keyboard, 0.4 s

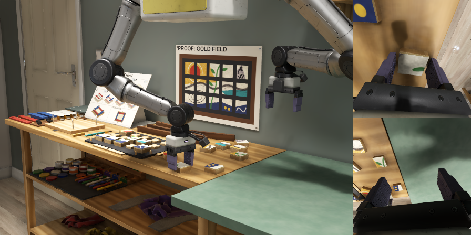R 373 228 1371, 0 100 0, 72 0 -69, 94. L 15 423 1317, 0 100 0, -76 0 -65, 62. Base. Camera 446, 0 19 98, 100 0 0

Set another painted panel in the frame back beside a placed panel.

L> f7 x39
